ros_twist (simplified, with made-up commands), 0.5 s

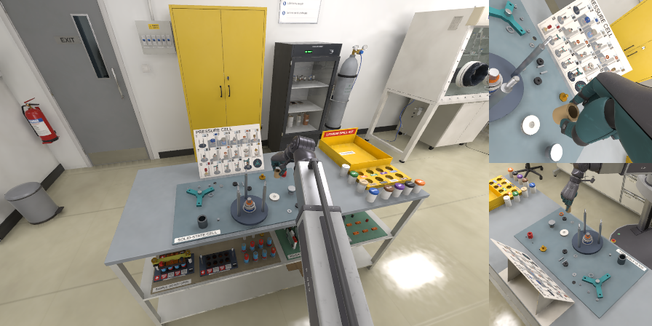R 748 52 219, 12 -15 -98, 78 63 0, 1, tips 15 41 121, 15 81 123, 7 32 71, -8 29 64, -17 31 57. Base. Camera 42 176 757, 82 4 -57, 5 -100 0

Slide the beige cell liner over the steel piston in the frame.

twist: {linear: {x: -0.083, y: 0.180, z: 0.092}, angular: {x: 0.00, y: 0.00, z: 0.00}}
gripper: {position: 0.000}
thumb: {thumb_x: 0.000, thumb_y: 0.000, thumb_z: 0.000}
index: {index_x: 0.000, index_y: 0.000, index_z: 0.000}
middle: {middle_x: 0.000, middle_y: 0.000, middle_z: 0.000}
ring: {ring_x: 0.000, ring_y: 0.000, ring_z: 0.000}
little: {little_x: 0.000, little_y: 0.000, little_z: 0.000}
cmd_vel: {linear: {x: 0.000, y: 0.000}, angular: {z: 0.000}}
